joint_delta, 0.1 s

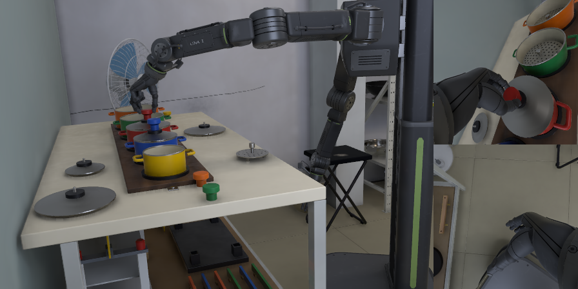R joints 7 23 -59 26 133 -11 27, 276 -276 441, 27 72 -63, 10 -68 -73, 81, tips 13 -10 103, 18 89 104, 3 90 105, -11 90 102, -24 88 86. L joints 93 40 -105 48 104 -45 -5, 708 354 977, 0 0 -100, -98 18 0, 26, tips 24 -21 104, 19 -62 106, 4 -57 104, -9 -36 47, -18 -35 43. Torso joints 728. Base. Camera 172 1572 1177, 25 -94 -24, -97 -24 -6

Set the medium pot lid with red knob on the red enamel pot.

R500500500500500500500500i500500500r500500500 L502502494507491505522501t500501500i500499500m500499500r500500500l501500500 B500500500
